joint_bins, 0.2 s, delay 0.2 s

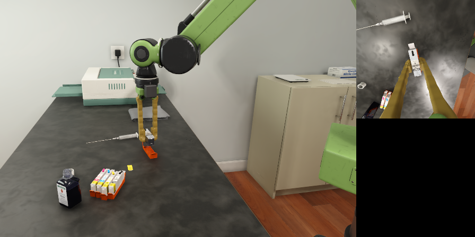R joints 68 37 136 1 90 56, 309 -666 55, -1 1 -100, -82 57 1, 18. Torso joints 172. Camera 923 -178 383, -80 -50 -33, -53 85 3

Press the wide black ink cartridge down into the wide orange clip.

129 125 132 133 120 125 0 128
